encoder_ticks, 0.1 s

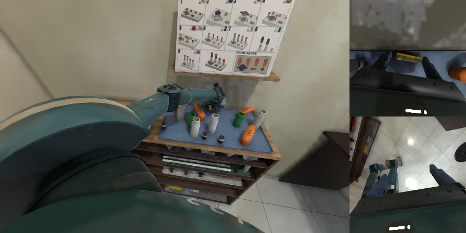R joints 89 92 -67 132 -75 106 -138, 282 -361 257, 0 0 -100, 0 -100 0, 110. L joints 72 30 -85 41 -128 48 54, 717 395 41, 55 29 -78, 46 -89 0, 80. Torso joints 414. Base. Head 49 41. Camera 84 64 530, 49 57 -66, 76 -65 0
3063,3096,1284,3551,1198,3256,480,110,2862,2394,1083,2511,587,2590,2660,80,414,0,0,2048,2610,2518

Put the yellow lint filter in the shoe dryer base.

3063,3096,1284,3551,1198,3256,480,110,2863,2390,1082,2506,589,2594,2655,54,414,0,0,2048,2609,2517
